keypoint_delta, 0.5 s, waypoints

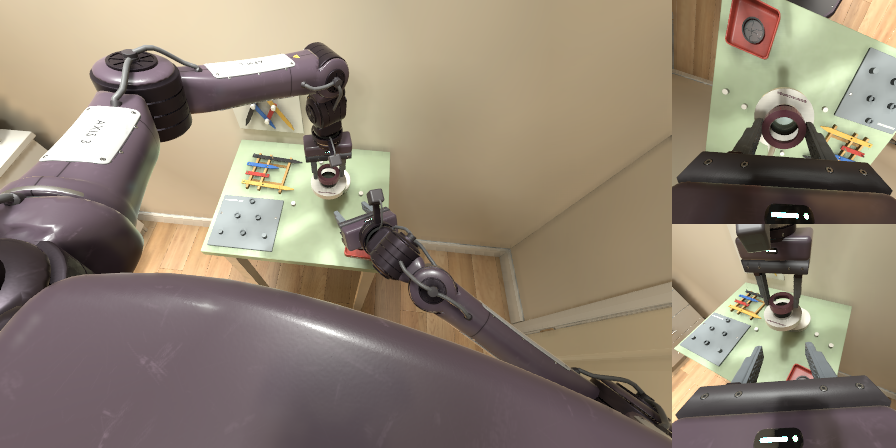R 37 561 332, -30 58 76, 93 0 37, 60. L -21 593 473, 0 100 0, -99 0 -12, 59. Camera 758, 0 88 47, 100 0 0

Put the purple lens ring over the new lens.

R500500500 L500518500509500501490500499
